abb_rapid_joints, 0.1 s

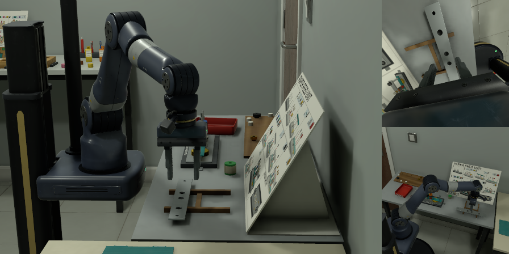R joints 59 45 53 0 82 -149, 348 -488 73, 0 0 -100, -100 1 0, 50. Torso joints 340. Base. Camera 464 -1880 570, -7 96 -27, 100 6 -2
MoveAbsJ [59.5,45.1,53.0,0.2,81.7,-149.2], vmax, fine, tool0;
g_MoveTo 49.9;
Set_torso [340.2];
Set_base [0.0,0.0,0.0];

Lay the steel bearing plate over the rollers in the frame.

MoveAbsJ [59.8,45.6,54.9,0.2,79.5,-149.5], vmax, fine, tool0;
g_MoveTo 45.6;
Set_base [0.2,-0.1,0.0];
